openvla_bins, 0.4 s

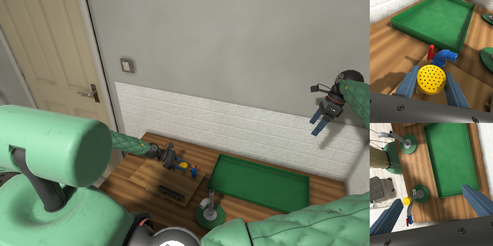R 531 14 984, -34 79 51, 38 -39 84, 110. L -5 247 1373, 86 46 24, -9 59 -80, 46. Camera 1854, -2 -80 -59

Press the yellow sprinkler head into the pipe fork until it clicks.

128 128 127 128 128 128 255 130 119 55 129 146 141 83
